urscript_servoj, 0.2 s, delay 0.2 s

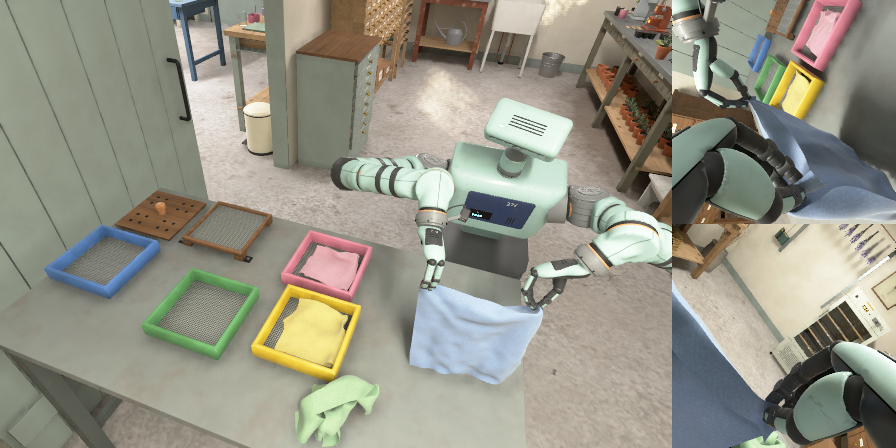R joints 110 69 -57 104 96 -93 77, 627 -158 261, 25 0 -97, 95 21 25, 0, tips 14 36 103, 18 47 105, 3 45 104. L joints 114 55 -56 83 132 -87 -10, 604 57 262, 32 0 -95, -4 100 -2, 0, tips 14 -34 103, 18 -46 105, 3 -46 104. Torso joints 113. Base. Camera 1217 -186 858, -74 -22 -63, -32 95 4
servoj([1.9260, 1.2114, -0.9953, 1.8127, 1.6804, -1.6156, 1.3385]) # right
rq_move(255) # right
set_thumb([0.014, 0.036, 0.103]) # right
set_index([0.018, 0.047, 0.105]) # right
set_middle([0.003, 0.045, 0.104]) # right
servoj([1.9849, 0.9663, -0.9783, 1.4511, 2.3118, -1.5206, -0.1820]) # left
rq_move(255) # left
set_thumb([0.014, -0.034, 0.103]) # left
set_index([0.018, -0.046, 0.105]) # left
set_middle([0.003, -0.046, 0.104]) # left
set_torso([0.113])
set_base([0.000, 0.000, 0.0000])

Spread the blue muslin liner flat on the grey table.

servoj([2.0154, 1.1934, -1.0038, 1.7964, 1.6709, -1.6996, 1.4597]) # right
set_thumb([0.014, 0.044, 0.100]) # right
set_index([0.017, 0.039, 0.102]) # right
set_middle([0.003, 0.044, 0.104]) # right
servoj([2.0579, 0.9292, -0.9546, 1.3136, 2.3437, -1.6091, -0.2650]) # left
set_thumb([0.014, -0.043, 0.100]) # left
set_index([0.017, -0.039, 0.102]) # left
set_middle([0.004, -0.043, 0.103]) # left
